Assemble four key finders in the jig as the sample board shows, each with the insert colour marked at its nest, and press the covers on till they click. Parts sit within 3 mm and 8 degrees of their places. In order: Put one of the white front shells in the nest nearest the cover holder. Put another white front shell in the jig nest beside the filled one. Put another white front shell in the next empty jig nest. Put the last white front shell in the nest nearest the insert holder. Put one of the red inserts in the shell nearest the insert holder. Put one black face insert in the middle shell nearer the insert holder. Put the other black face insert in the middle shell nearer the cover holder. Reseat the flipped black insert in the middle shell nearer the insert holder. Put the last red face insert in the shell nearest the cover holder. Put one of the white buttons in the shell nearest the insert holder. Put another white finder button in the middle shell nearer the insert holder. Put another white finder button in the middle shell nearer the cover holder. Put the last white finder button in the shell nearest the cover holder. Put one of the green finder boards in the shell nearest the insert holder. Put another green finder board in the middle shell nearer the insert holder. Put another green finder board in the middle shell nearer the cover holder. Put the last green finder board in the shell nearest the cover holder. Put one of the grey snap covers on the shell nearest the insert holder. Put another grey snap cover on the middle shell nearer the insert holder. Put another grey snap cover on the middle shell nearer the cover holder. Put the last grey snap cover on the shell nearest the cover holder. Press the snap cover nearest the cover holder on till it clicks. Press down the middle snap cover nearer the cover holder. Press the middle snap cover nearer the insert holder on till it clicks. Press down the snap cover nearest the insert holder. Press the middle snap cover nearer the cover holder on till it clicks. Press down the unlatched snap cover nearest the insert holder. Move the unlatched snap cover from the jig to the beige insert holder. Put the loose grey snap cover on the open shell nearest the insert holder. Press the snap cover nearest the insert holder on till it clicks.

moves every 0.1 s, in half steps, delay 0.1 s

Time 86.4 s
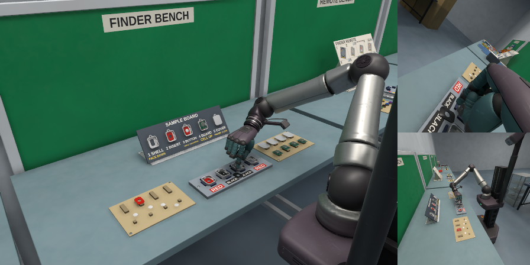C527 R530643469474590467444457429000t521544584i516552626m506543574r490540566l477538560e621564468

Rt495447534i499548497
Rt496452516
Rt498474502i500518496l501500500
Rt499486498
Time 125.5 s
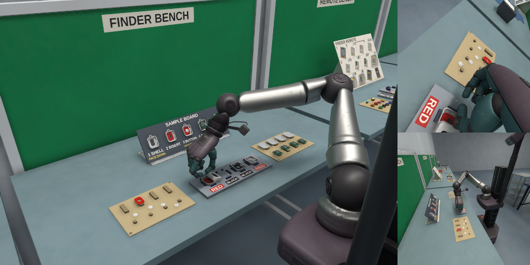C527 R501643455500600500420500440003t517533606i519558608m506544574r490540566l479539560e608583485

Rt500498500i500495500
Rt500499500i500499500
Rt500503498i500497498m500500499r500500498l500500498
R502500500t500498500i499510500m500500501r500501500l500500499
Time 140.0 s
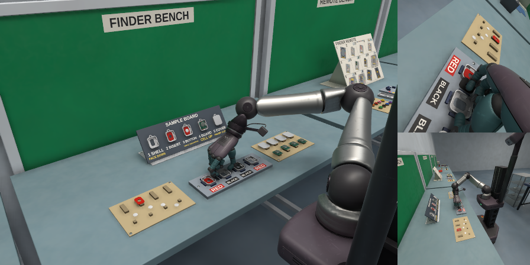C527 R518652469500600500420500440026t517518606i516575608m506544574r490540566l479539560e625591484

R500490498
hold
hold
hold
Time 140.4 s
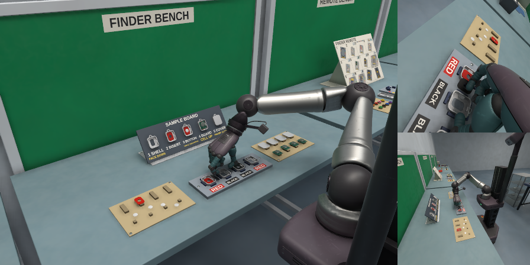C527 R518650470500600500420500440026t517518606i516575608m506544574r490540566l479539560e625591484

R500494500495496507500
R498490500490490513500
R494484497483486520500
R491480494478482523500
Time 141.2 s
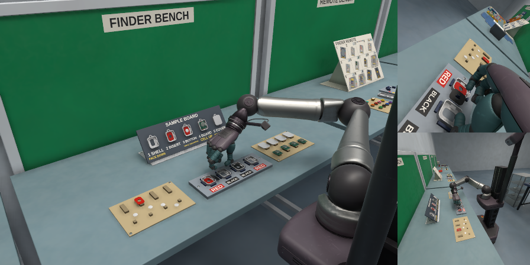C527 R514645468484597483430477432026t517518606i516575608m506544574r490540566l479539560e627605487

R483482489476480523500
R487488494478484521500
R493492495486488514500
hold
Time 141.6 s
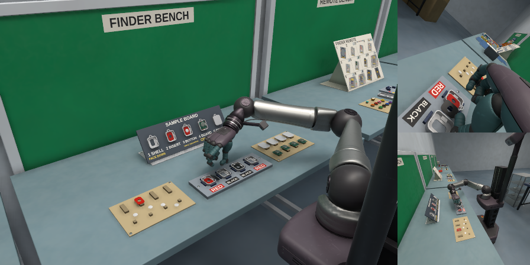C527 R511642466475592469442460429026t517518606i516575608m506544574r490540566l479539560e624616490

hold
hold
hold
Rt504502501i500503501m500500501
Rt526515504i500518507m499499515r500499505l500500501
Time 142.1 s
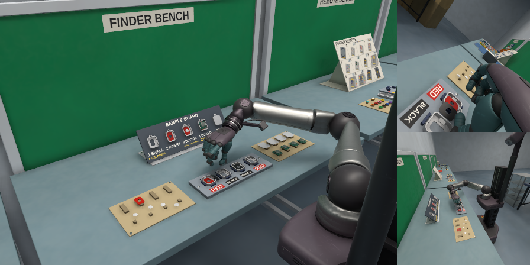C527 R511642465473590467444457429026t517518606i516575608m506544574r490540566l479539560e623619491

Rt545535497i501542505m497529545r498509534l500500514
Rt546554483i505558491m497582544r494551553l493522540
Rt525562469i509543487m499602514r492596531l481565536
Rt497554468i509523488m501577486r494589502l479577513
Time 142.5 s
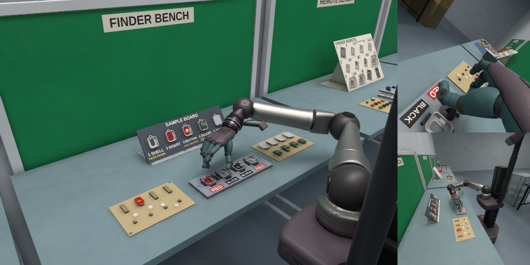C527 R511642465473591467444457429037t567559601i519627610m503595627r486565615l477547590e623619491

Rt487534479i506510491r499552482l487558489
Rt493512491i501501499m500507494l497522488
Rt496496504i494480517m499478513r501495503
Rt493479513i491448527m499431515r502455516l503479512
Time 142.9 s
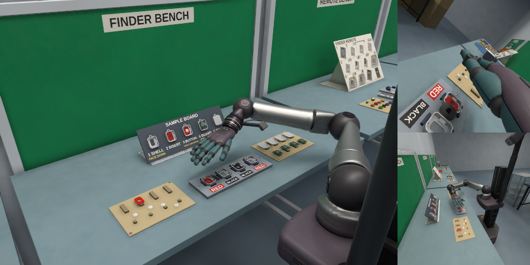C527 R511642465473591467444458429026t561602574i525638603m504647608r483638604l459617591e623619491

Rt482466514i492422520m501404482r505413497l511443509
Rt470457504i497435508m503424455r506415460l517426479
Rt471463495m502465454r506450447l514445461
Rt479475494l509480463
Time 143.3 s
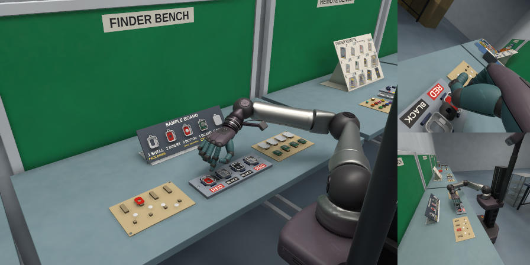C527 R511642465473591467444458429000t537563587i516559627m505546588r489544589l471547589e623619491

Rt491490496i500497499m500499492l504497485
Rt496496498r500500497l501500494
R500502498t498498498i500496499m500500499l500500496
R500508498
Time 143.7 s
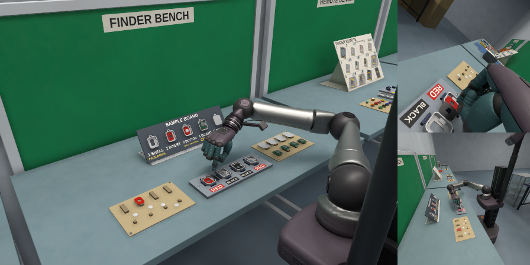C527 R511642465473591467444457429000t523546581i517552626m506544574r490540567l478538562e623619491

R499518496i501496499
R499528496
R500532498
R500530498i500499500
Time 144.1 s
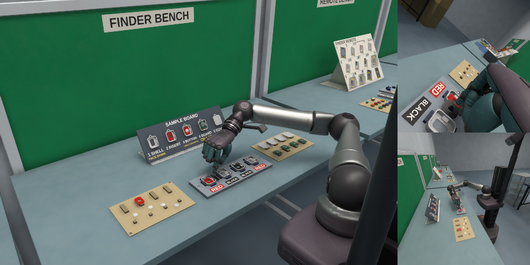C527 R510645465473591467444458429000t521545580i518548625m506544574r490540566l477539560e623620491

R502524498
R502516498
R502512498
R502508500
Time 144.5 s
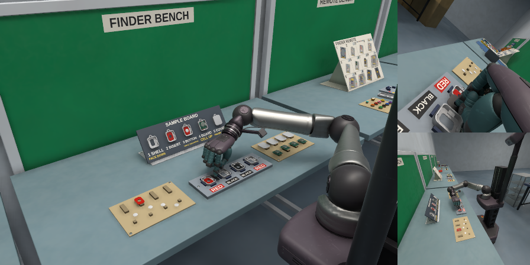C527 R511649465473591467444457429000t521545580i518547624m506544574r490540566l477539560e623622490

R504506499
R504504499
R505504497
hold
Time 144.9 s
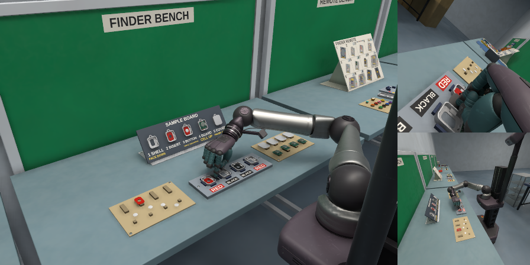C527 R511649465473590467444457429000t521545580i517548625m506544574r490540566l477539560e624623490

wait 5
Ri499500500
hold
hold
hold
R502502498
R504500499
R507500497
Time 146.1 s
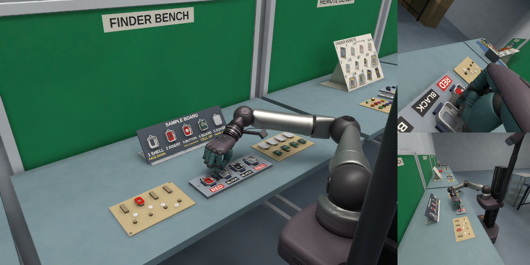C527 R511649465473590467444457429000t521545580i517549625m506544574r490540566l477539560e624623490

R507502497
R507502495i500499499
R505500493e502510498
R506500491e502506498
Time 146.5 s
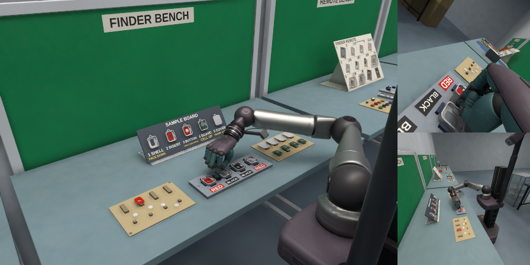C527 R512650465473591467444457429000t521545580i517548624m506544574r490540566l477539560e625623490

R506500489i500499500e509502497
R506500491i500498500e508500501
Ri500500501e504502499
Ri500499500
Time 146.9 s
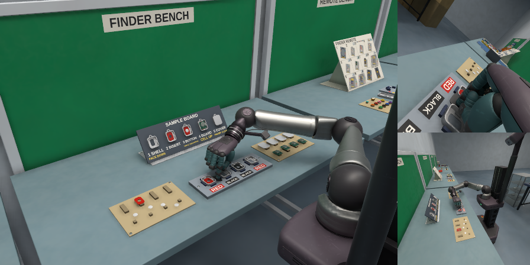C527 R513650464473590467444457429000t521545580i517547624m506544574r490540566l477539560e626624489

Ri500501500
hold
hold
R503500494i500502501
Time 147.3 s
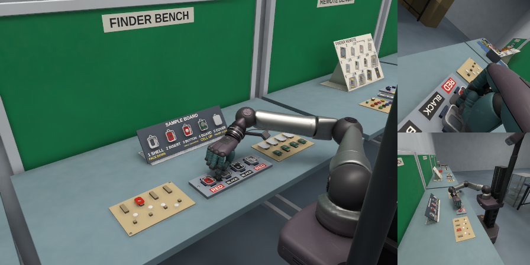C527 R513650464473591467444457429000t521545580i517548624m506544574r490540566l477539560e626624489

R508500489i499503501
R511502483i499502501
R513502480i500499500
R514502478
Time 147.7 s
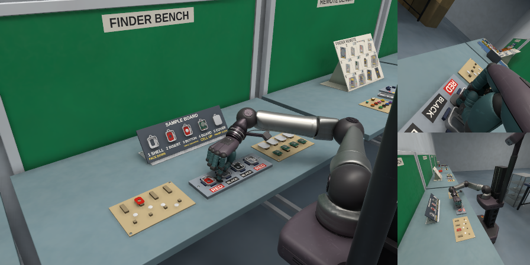C527 R514650462473591467444457429000t521545580i517549625m506544574r490540566l477539560e627624489

R516502476
R516502478
R513502480
R510500485
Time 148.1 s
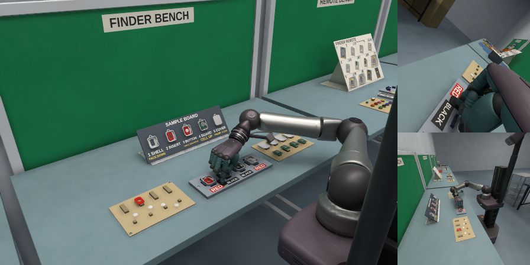C527 R516650459473591467444458429000t521545580i517547624m506544574r490540566l477539560e629624488

R508498489
R505494493
R503488496
R500478498
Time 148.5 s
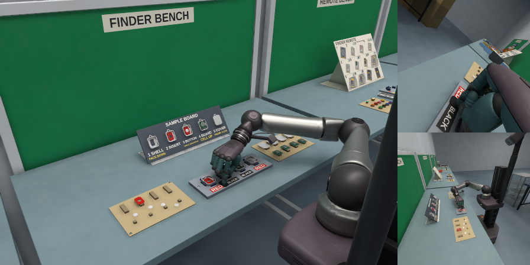C527 R517650457473591467444458429000t521545580i517547624m506544574r490540566l477539560e631624487

R498468500
R498462502
R498460502
R500470500
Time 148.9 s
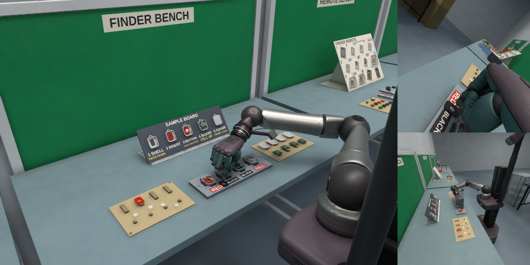C527 R517646458473591467444458429000t521545580i517547624m506544574r490540566l477539560e631621487

R500480498
hold
hold
hold
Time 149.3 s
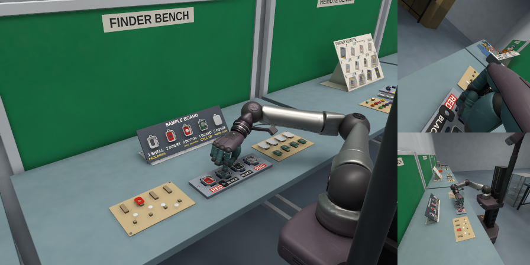C527 R517642458473591467444458429000t521545580i517547624m506544574r490540566l477539560e630619488

hold
Rt499500502i499504501
Rt499498518i498516504
Rt497481538i497537504
Rt493458541i497548501l501500500
Rt495448525i500543496
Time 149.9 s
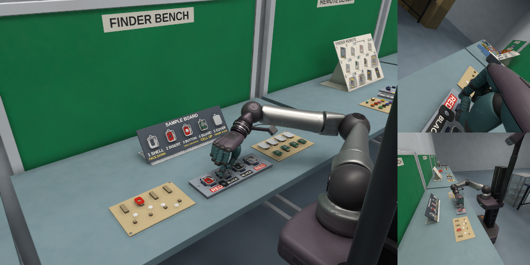C527 R517642458473591467444457429006t519537608i515571629m506544574r490540566l477539560e630619488

Rt498460506l501500500
Rt500482499
Rt500489498
Rt500490497
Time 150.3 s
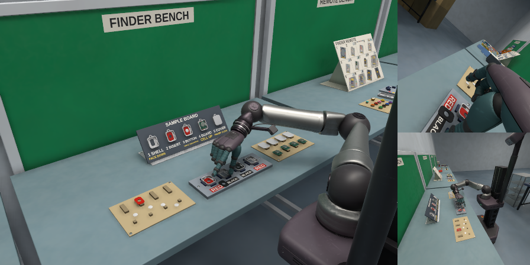C527 R517642458473591467444458429064t515496625i515605624m506544574r490540566l478539560e630619488

Rt500488497
Rt500487496
R502504500500500498500t500504500i500492502
R500504500503502496500t501512500i500489502
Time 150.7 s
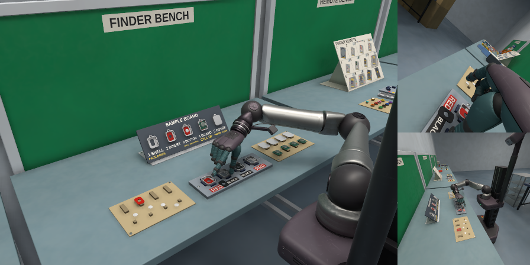C527 R517642458474591467444458429071t515488623i515605624m506544574r490540566l478539560e630619488

R499502496505504495500t500515502i500487501
R499502494507506493500t500505501i500489495
R497504493509506491500t499495501i500490490e498476500
R499504496511506492500i501488483
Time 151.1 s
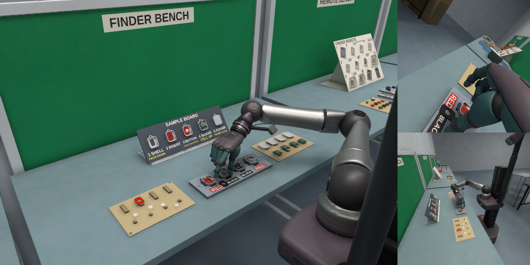C527 R517643458476592470441461429049t516501626i515587623m506544574r490540566l478539560e630616488

R499504496512506490500i501490486
R499506494512506490500i501490492
R499510494512506490500t500504501i499502502
R499512494512506490500t500502500i499500500
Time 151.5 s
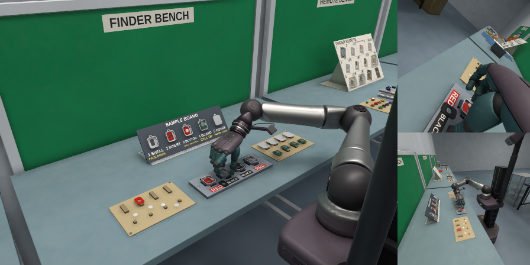C527 R517644457480595476437469429052t516492624i517574608m506544574r490540566l478539560e630612487

R499512496512506490500t499510500i500497499
R499512496512506490500t500509499i501498498
R499514496512506490500t500509496i501496499
R499514494512506490500t500504499i500498499
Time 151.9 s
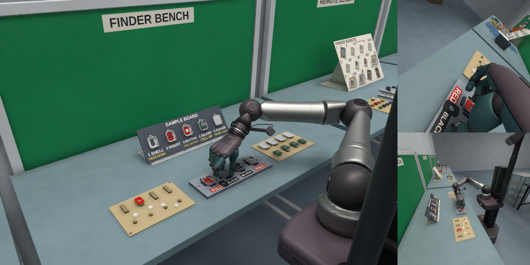C527 R517646457485597483433477429044t515499624i517574608m506544574r490540566l478539560e628606487

R497514493510506489500t500503502i500496498m500500498r500500498l501500498
R497512493510506489500t500505504i500496499m500500497r500500497l501500497
R497514495512506490500t500507502i501494499m500500497r500500497
R498514498512506490500t499510501i500496500m500500497r500500497l501500497
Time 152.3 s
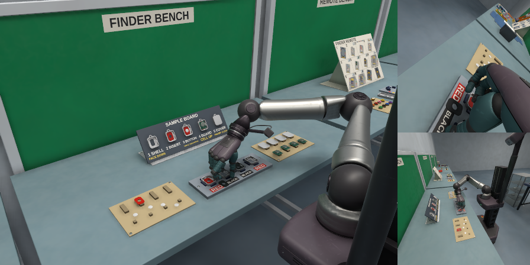C527 R517648457491599489429486431040t516502625i517569606m506544572r490540564l479539557e627600486

R499512496511506492500t499509500i500498500m500500497r500500497
R499512496509506491500t499510500m500500497r500500497l501501498
R499512496509506491500m500500497r500500497l500500498
R497510495507506491500m500500497r500500497l500500498
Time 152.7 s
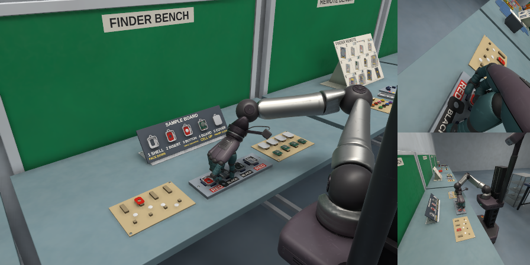C527 R517649457496600496426495433035t515504625i518566606m506544568r490540561l479539555e624593485

R499510496507504493500m500500497l500500498
R499508496t500507500m500500497r500501498l500501498
Rm500500497
Rm500501498r499501498l500501499
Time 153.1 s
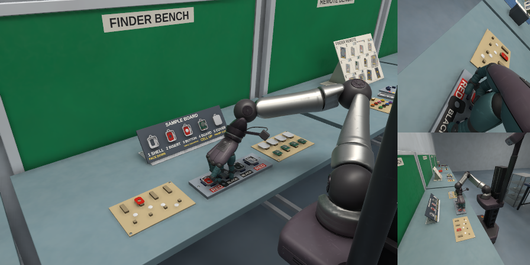C527 R517650457501600501425501434034t515506624i518566606m506544565r491541558l479540552e622588484

Rr499501499l500501499
hold
Rr500502499l500501499
hold
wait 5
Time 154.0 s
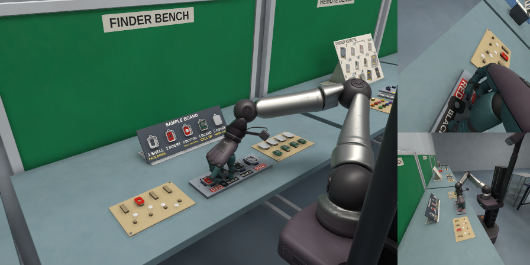C527 R516650457501600501425501434031t515510624i518566606m506545563r490543556l478542550e622587484

hold
hold
hold
hold
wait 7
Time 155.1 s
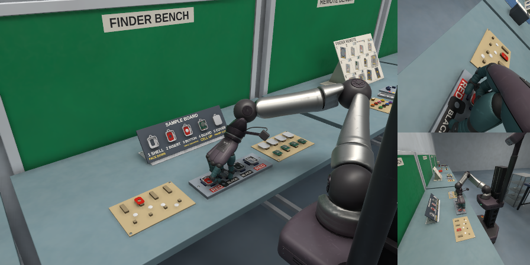C527 R516650457501600501425501434030t515511624i518566606m506545563r490543556l478542550e622587484

hold
hold
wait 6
R502500500498498502500
R502494500t501500500i499505500l500500501
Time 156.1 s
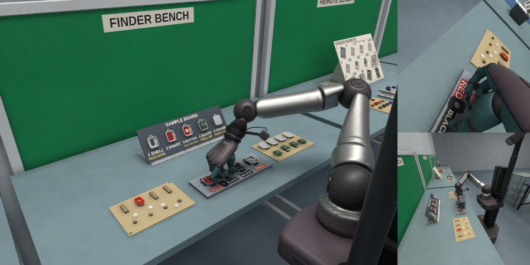C527 R516650457501600501425501434030t515511624i518566606m506545563r490543556l478542550e622587484

Rt501501500
R500494498498498502500t500502500i499503500
Rt500502500
Rt500493498i499505501m500499511r500497510l501497508
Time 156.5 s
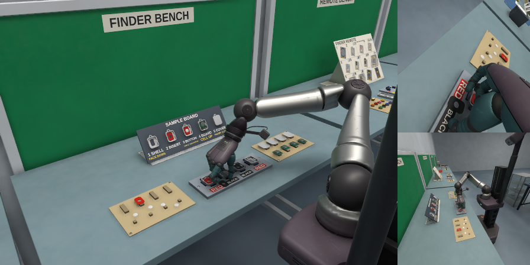C527 R516649457500600500425500433030t515513624i517571607m506545563r490543556l478542551e622588484

Rt501500492
Rt501506484
Rt500506495i500498500m500500502r500500502
Rt499501503i501495499m500500497r500500497l501501498
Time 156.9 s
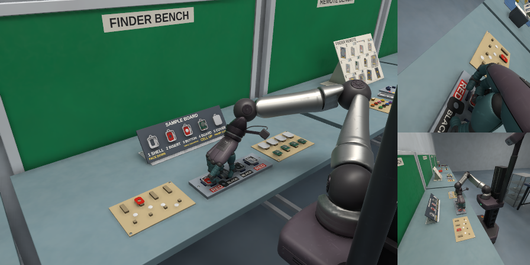C527 R516649457500600500426500433029t517516614i516575607m506544574r490540566l479539559e622588484

Rt499498506
Rt500498495i500503500m500500501r500500501l500500501
Rt499499490i499504501m500500503
Rt499499491
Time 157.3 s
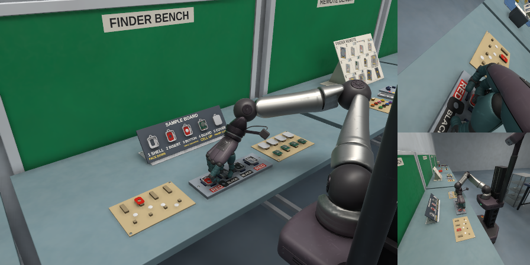C527 R516649457500600500426500433028t516515615i517573607m506543572r490540564l479539558e622588484

Rt500502494
Rt501504497
Rt500501500i500499500
Rt500502501i501496499m500500498r500500499l500500499
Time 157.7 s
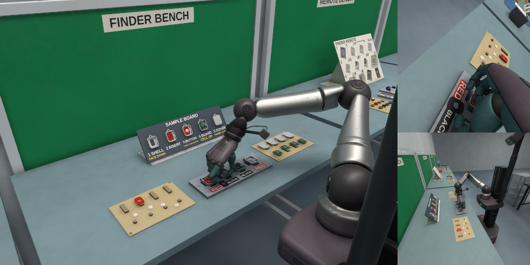C527 R516649457500600500426500433027t516517607i516575608m506544574r490540566l479539560e622588484

Rt500503499i500499500m500500501r500500501l501500500
Rt500504498i500498500m500500499r500500499l500500499
Rt501506497i501496499m500500497r500500497l501500497
Rt500500499i500499500m500500501r500501500l500500501
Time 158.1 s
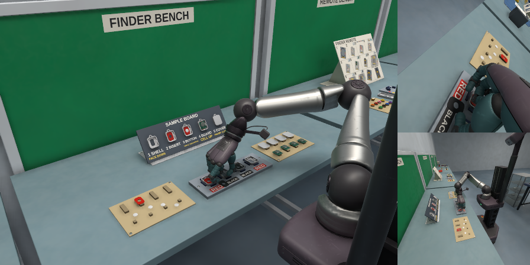C527 R516649457500600500426500433023t516520607i517572607m506544573r490540565l479539559e622588484

Rt500502500i500497500m500499500r500501500l500501500
Rt500498501i500500501m500500502r500500502l500500502
R502504500t500501500i500497499m500500499r500499500l500500499
R502508500t501501500i500502500m500500501r500499501l500500501
Rm500500501
